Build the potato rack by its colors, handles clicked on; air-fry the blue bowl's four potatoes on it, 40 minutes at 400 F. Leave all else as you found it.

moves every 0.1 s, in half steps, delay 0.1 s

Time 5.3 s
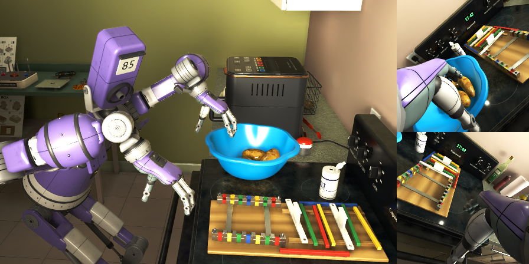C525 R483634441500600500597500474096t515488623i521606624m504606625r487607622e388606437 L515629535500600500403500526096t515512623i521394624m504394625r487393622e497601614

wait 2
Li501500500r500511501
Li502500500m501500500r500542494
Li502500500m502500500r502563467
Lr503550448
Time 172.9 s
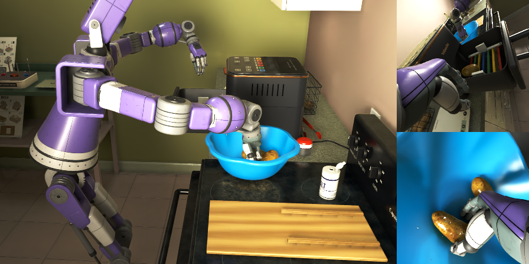C525 R550666534519590460510539592062t515508624i524584625m506586625r490540566e485597488 L501623697512599495456509590017t515469624i524437625m507437625r490460566e421588699

Rt500505500i500495500m500494500
Rt500511500i500489500m500489500
Rt500511500i500488500m500488500
Rt500501500i500490500m500488500
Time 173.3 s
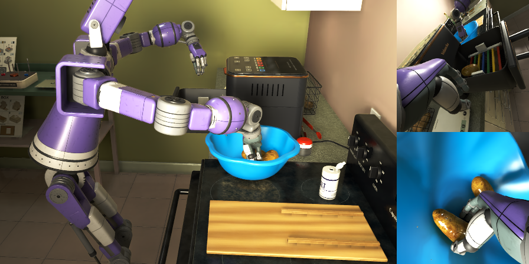C525 R550667534519590460510539592048t515514625i523575625m506578625r490540566e485597488 L501623697511599495456509590017t515469624i524437625m507437625r490460566e421588699

Rt500501500i500502500m500501500
Rt501508499i500501500m500501499r500500498
Rt501515498i500500499m500499498r500500497
Ri500497499m500496498r500500497
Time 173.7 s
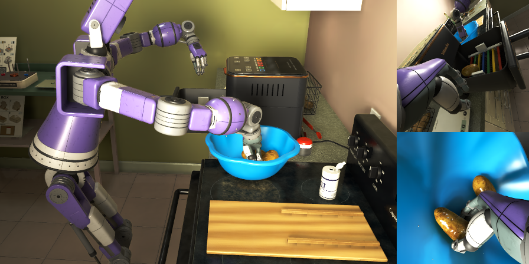C525 R550667534519589459510540591044t515516625i524573625m506576625r490540565e485597488 L501623697511599495457509590017t515469624i524437625m507437625r490460566e421588699

Rt501515498i499492499m500491498r500500497
Rr500500497
Rr500500497
R500500500m500493499r500500497
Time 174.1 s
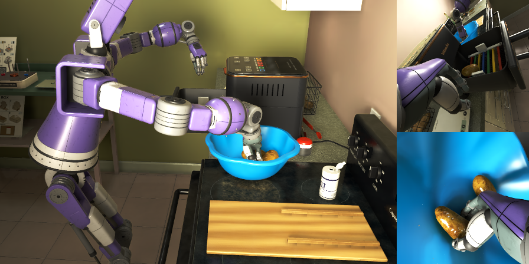C525 R550667534519589459510540591042t515516624i523572625m506574625r490540561e485597488 L501623697511599495456509590017t515469624i524437625m507437625r490460566e421588699

Ri500494499r500501497
hold
hold
R496486505r500501499
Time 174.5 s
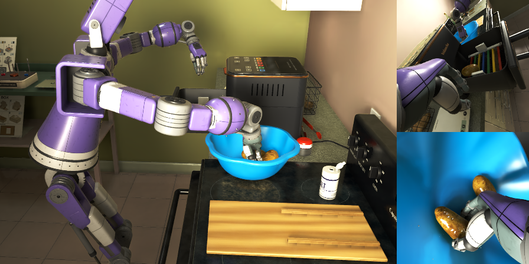C525 R550667534519589459510540591042t515517625i524572625m507575625r490541557e485597488 L501623697511599495456509590017t515469624i524437625m507437625r490460566e421588699

R494470513
R492452519
R491440522t500510498i499496499m499495498r500501499e503468499
R488420526t500512498i499495499m499494498e504458501
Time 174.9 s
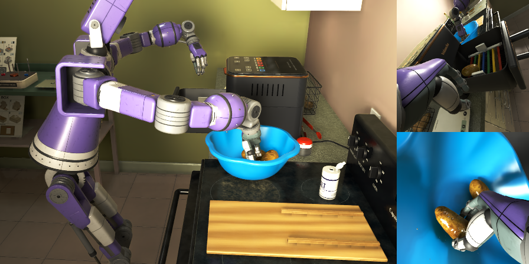C525 R548660536519589459510540591042t515517625i524572625m507575625r490542557e485593488 L501623697511599495456509590017t515469624i524437625m507437625r490460566e421588699

R487406527t500513498i499494499m500493498e503456503
R480400538t500514498i499493499e503456505
R466408550e503458509
R445430569504500499500m499492498e503468509
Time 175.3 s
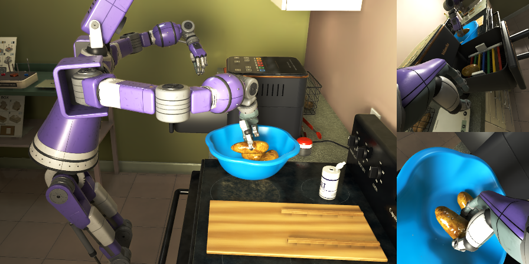C525 R545642543519589459510539591042t515517624i524573625m507575625r490543556e485584489 L501623697511599495457509590017t515469624i524437625m507437625r490460566e421589699

R428452584509500499500e502478507
R418480590510500501500e507490513
R417486592510500501500e509488519
R414488595509498499500
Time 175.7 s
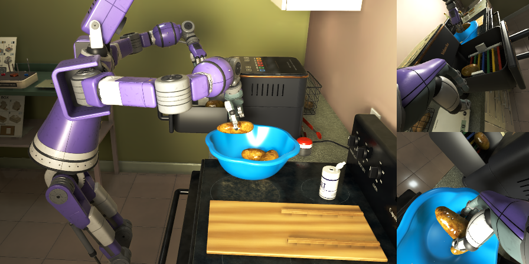C525 R531633560519591464510535593042t515517624i523572625m506575625r490543556e486581491 L501623697511599495456509590017t515469624i524437625m507437625r490460566e421589699

R414490597509498499500
R419490600511500499500
R430488604511500499500e523488560
R445488611513500500500e524486577
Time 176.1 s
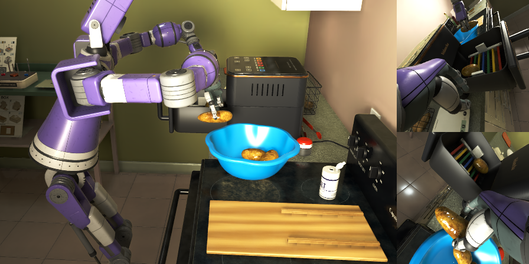C525 R514631580521593470510528595042t515517624i523572625m506575625r490543556e491578501 L501623697511599495456509590017t515469624i524437625m507437625r490460566e421588699

R460486617513498500500e523488587
R479484621513498500500e520494596
R495486624513498498500e515500601
R509484626513500498500e508502603
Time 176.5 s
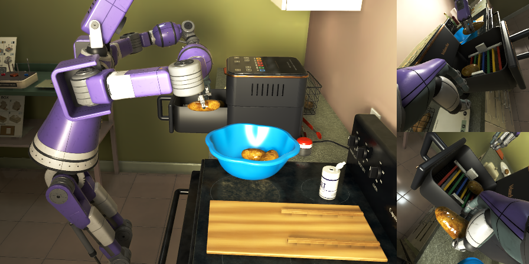C525 R507629605521595478509521597042t515517624i523572625m506575625r490543556e495577521 L501623697511599495456509590017t515469624i524437625m507437625r490460566e421589699

R517484622513500498500e502504603
R521496609513500498500e498510589
R520508592511498497500
R514530555
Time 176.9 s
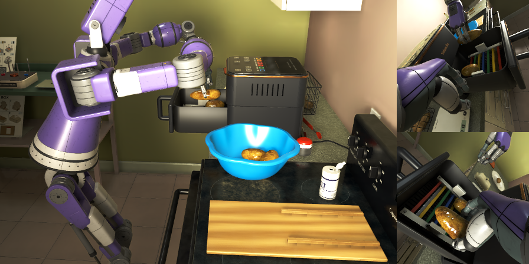C525 R510627629522596486510512599042t515517624i523572625m506575625r490543556e494579540 L501623697511599495456509590017t515469624i524437625m507437625r490460566e421588699

R512554523
R524560503503500499500
R535552496
R535546496
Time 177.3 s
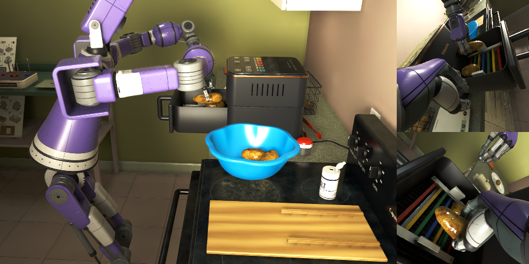C525 R514637634523597488509510599042t515517624i523572625m506575625r490543556e495586542 L501623697511599495456509590017t515469624i524437625m507437625r490460566e421589699

R526544498
R515538498
R509530499
R503528499e499508502
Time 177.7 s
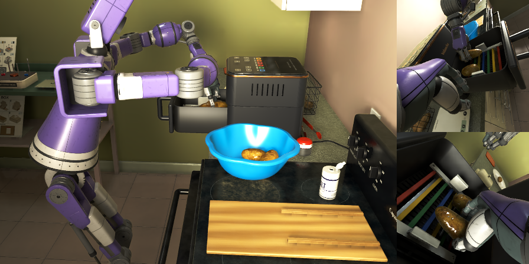C525 R519645634523597488509510599042t515517624i523572625m506575625r490543556e495591543 L501623697511599495456509590017t515469624i524437625m507437625r490460566e421588699

R500524500t499511499i500495499m500495499
R499514502t500504500i500498500m500498500
Rt500499500i500501500m500501500
Ri500502500m500501500
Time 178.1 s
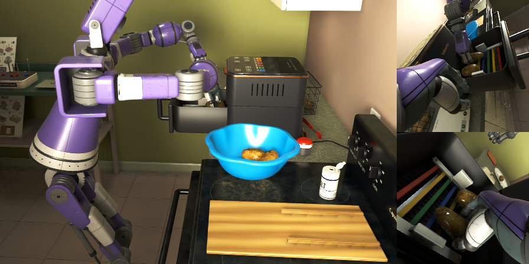C525 R519650634523597488509510599043t515516625i524573626m506575626r490543556e494592543 L501623697511599495456509590017t515469624i524437625m507437625r490460566e421588699

Rt500498500i500502500m500502500
Rt500498500i500502500m500502500
Rt500495500i500507500m500505500r500499502
Ri500508500m500506500r500499505
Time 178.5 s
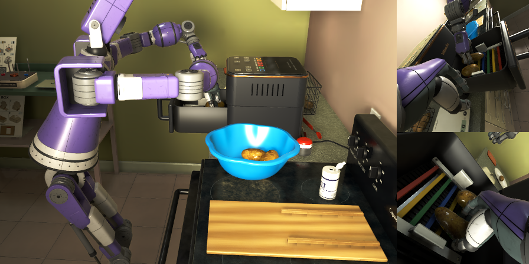C525 R519649634523596488509510599048t515514625i524575626m506578626r490543556e494592543 L501623697511599495456509590017t515469624i524437625m507437625r490460566e421588699

Rm500504500r500499505
Rt500499500r500499506
Rr500499505
Rr500499504
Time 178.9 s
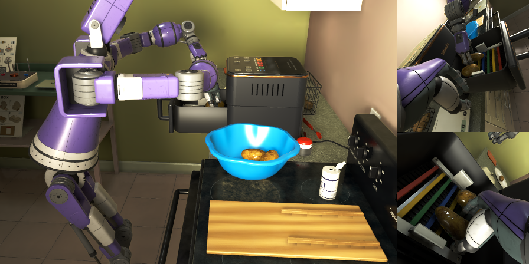C525 R519649634523596488509510599057t515510625i524583626m506583626r490541563e494592543 L501623697511599495456509590017t515469624i524437625m507437625r490460566e421588699

hold
hold
R498484499
R496466499
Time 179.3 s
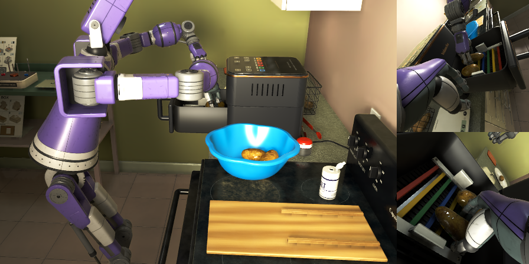C525 R519649634523597488509510599058t515510625i524583626m506583626r490540566e494591543 L501623697511599495456509590017t515469624i524437625m507437625r490460566e421588699

R494438500
R492422500
R490412497
R487416488t500497500i500503500m500504500e498448485
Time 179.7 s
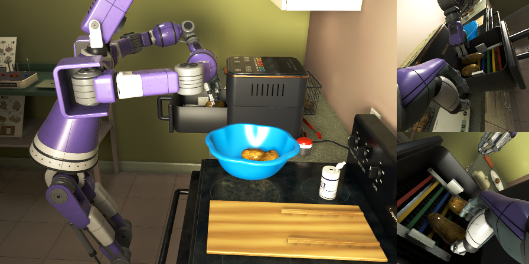C525 R517634634524596488509510599058t515510625i524583626m506583626r490540566e494584542 L501623697511599495456509590017t515469624i524437625m507437625r490460566e421588699

R481436454506504502500t500493500i500508500m500508500
R476466415512508502500
R474490387516510503500
R471498378516508503500
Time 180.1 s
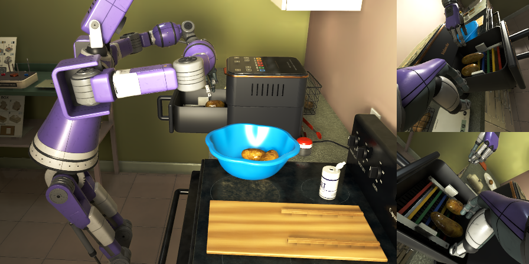C525 R512625619523597494513503599072t515504625i524590626m506590626r490541566e495580524 L501623697511599495457510590017t515469624i524437625m507437625r490460566e421588699

R473506377515508505500e478518355
R481508373517510505500e461520354
R502512373517512505500e446528356
R525514378517510505500e437532372
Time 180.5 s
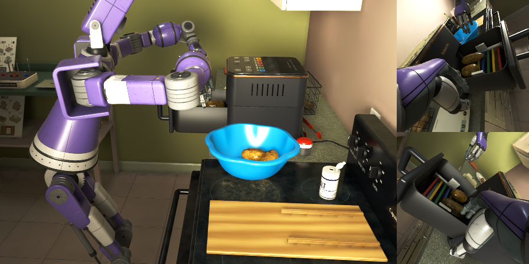C525 R509626594521598505520491598072t515503625i524591626m506590625r490541566e488584494 L501622697512599495457510590017t515469624i524437625m507437625r490460566e421588699

R553520389513508504500e440530398
R577524407510506503500e454524431
R596524425506504500500
R609526438504504501500
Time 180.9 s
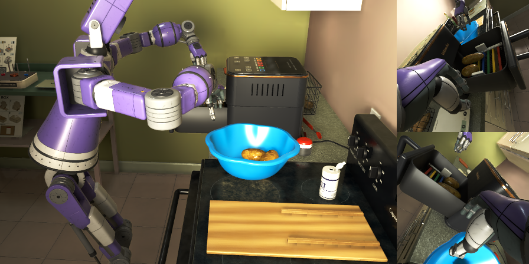C525 R523630575519597512525483596072t515503625i524591626m506590625r490541566e479590479 L501623697511599495456509590017t515469624i524437625m507437625r490460566e421589699

R615524448504504499500
R613528451504502499500
R595542456504502499500
R577556461504502499500
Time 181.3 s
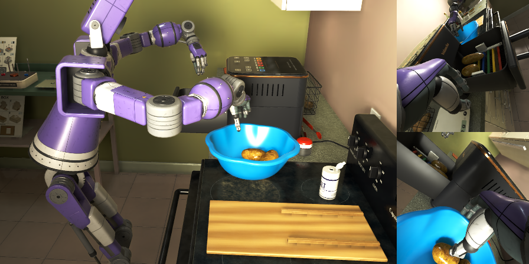C525 R545636565519597515526480594072t515503625i524591626m506590625r490541566e480595482 L501623697511599495456509590017t515469624i524437625m507437625r490460566e421589699

R551570470
R530576478e503530511
R515566484
R507548490
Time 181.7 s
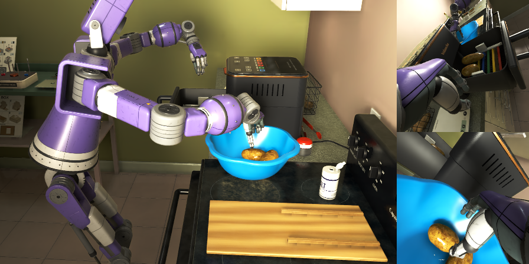C525 R553651559519597516527479594072t515503625i524591626m506590625r490541566e481602484 L501623697511599495456509590017t515469624i524437625m507437625r490460566e421589699

R501524496
R501510498
hold
hold
R501514503
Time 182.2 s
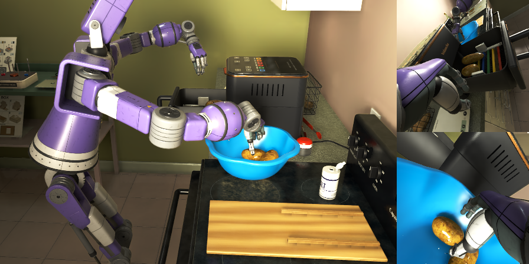C525 R553654559519597516527479594072t515503625i524591626m506590625r490541566e481604484 L501623697511599495456509590017t515469624i524437625m507437625r490460566e421589699

R505526506
R506530506
R506526506
R505524506
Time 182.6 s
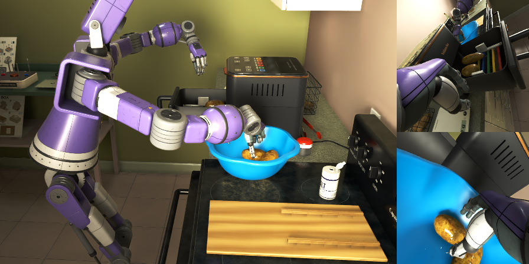C525 R554658560519597516527479594072t515503625i524591626m506590625r490541566e482607487 L501623697511599495456509590017t515469624i524437625m507437625r490460566e421589699

R503526503
R505524504
R505524506
R505524506
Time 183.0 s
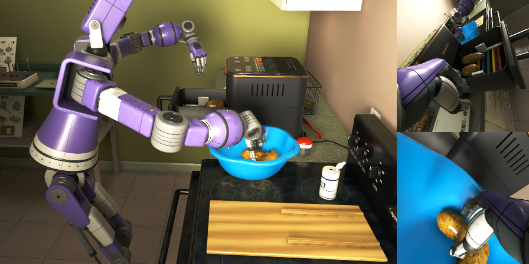C525 R555664561519597516527479594072t515503625i524591626m506590625r490541566e482610489 L501623697511599495457509590017t515469624i524437625m507437625r490460566e421589699

R505522504
R504514501
hold
hold
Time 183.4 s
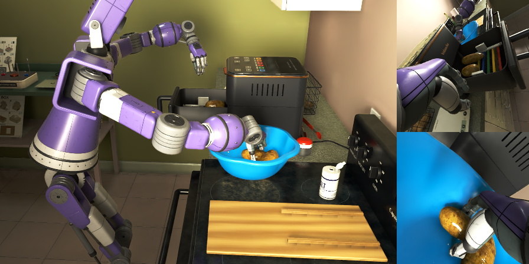C525 R556667561519597516527479594072t515503625i524590626m506590625r490541566e483611490 L501623697511599495456509590017t515469624i524437625m507437625r490460566e421589699

Rt500502500i500498500m500497500
Rt500507500i500493500m500492500
Rt500511500i500489500m500488500
Rt500510500i500489500m500488500
Rt500510500i500504500m500489500
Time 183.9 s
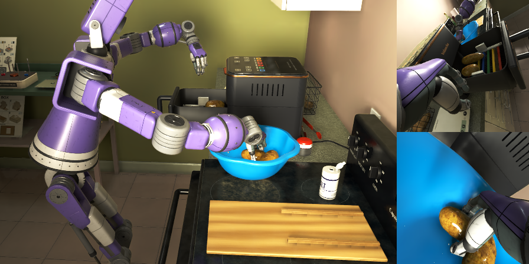C525 R556667561520597516527479594054t515512625i524581626m506580626r490541566e483611490 L501623697511599495456509590017t515469624i524437625m507437625r490460566e421589699

Rt500501500i500500499m500499500
Rt500506499i500496499m500498498r500500499
Rt501512499i500491500m500494498r500500497
Rt501513498m500493498
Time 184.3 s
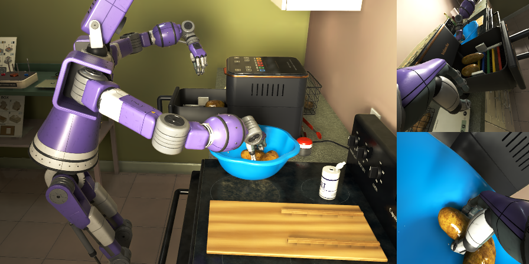C525 R556667561519597516527479594054t515512625i524582625m506580625r490541565e483611490 L501623697511599495456509590017t515469624i524437625m507437625r490460566e421589699

Rt500515498i499492499m500491498r500500497
Ri499491499r500500497
hold
Rr500500497
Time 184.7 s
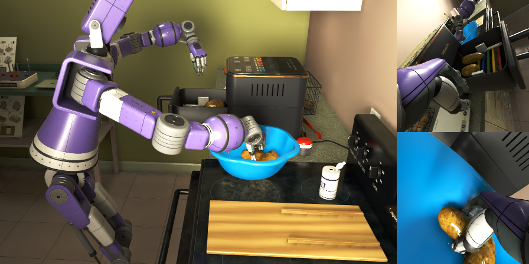C525 R556667561519597516527479594052t515513624i524581625m506579625r490541560e483611490 L501623697511599495456509590017t515469624i524437625m507437625r490460566e421589699

hold
Rr500501497
R500496500
R497484497
R493470496i499492499r500501499
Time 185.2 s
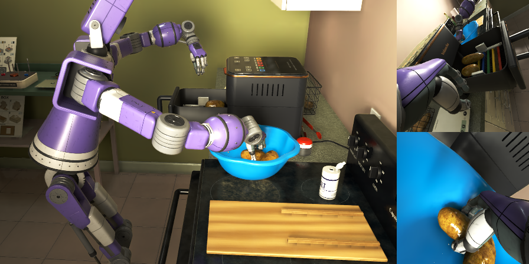C525 R555666561519597516527479594052t515513624i524580625m506579625r490542557e482611490 L501623697511599495456509590017t515469624i524437625m507437625r490460566e421589699

R491452495e498468480
R490440497
R487420500
R482408505
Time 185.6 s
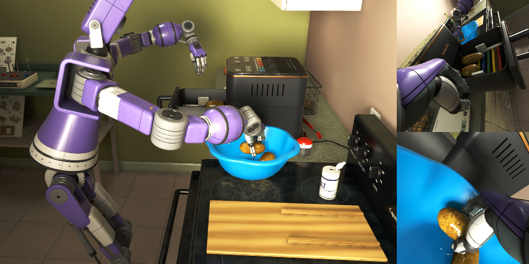C525 R553652561520597516527479594052t515513624i524580625m506579625r490542556e482604486 L501623697511599495456509590017t515469624i524437625m507437625r490460566e421589699

R474400517
R461404530e498450487
R440428553497496503500e503454497
R424454571496492505500e508464507
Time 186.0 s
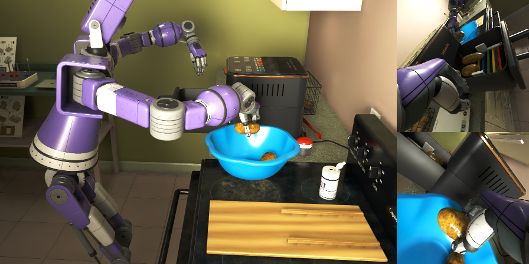C525 R546636566519597515526480594052t515513624i524580625m506579625r490542556e481594483 L501622697512599495457509590017t515469624i524437625m507437625r490460566e421588699

R411476584496490507500
R413482586496492507500
R410488587496492507500
R410488589496492505500
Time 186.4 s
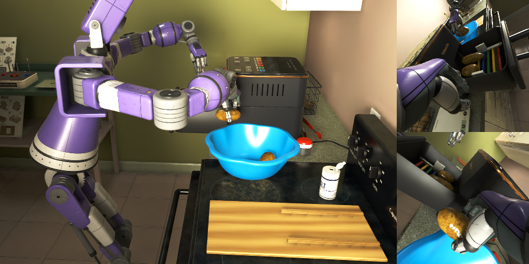C525 R525632586513598513521485597052t515513624i524580625m506579625r490542556e485590488 L501623697511599495456509590017t515469624i524437625m507437625r490460566e421588699

R417488592496492505500e529480555
R424486596496492507500e533476569
R429486601496490507500e534478586
R435486608496490507500e532482598
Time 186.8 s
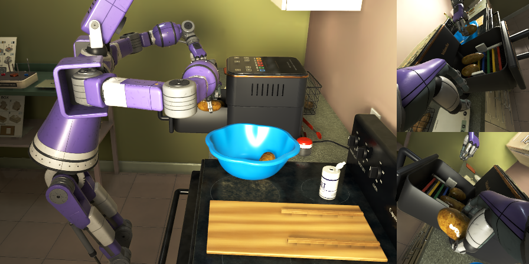C525 R511630603509599510516488598052t515513624i524580625m506579625r490542556e491586502 L501623697511599495456509590017t515469624i524437625m507437625r490460566e421589699

R445484611496490507500e527480609
R450486614494488506500
R457488606494488506500
R462496595496490507500
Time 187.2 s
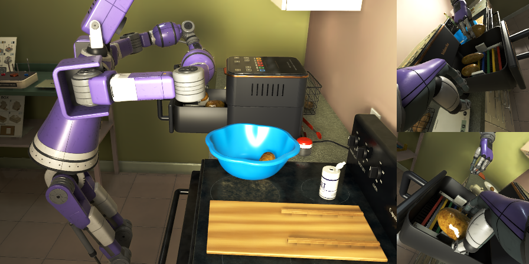C525 R500627626504600506509493599052t515513624i524580625m506579625r490542556e496583525 L501623697511599495456509590017t515469624i524437625m507437625r490460566e421589699

R475524561
R484548531
R489562509t502515499m500492499r499501499e501524511
R487558502
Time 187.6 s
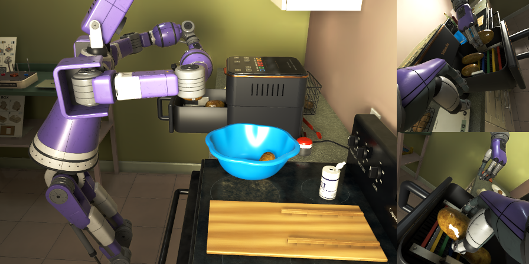C525 R496635635502600505507494600052t515513624i524580625m506579625r490543556e496587534 L501623697511599495456509590017t515469624i524437625m507437625r490460566e421589699

R485554502
R483550501
R487538500
R492532500
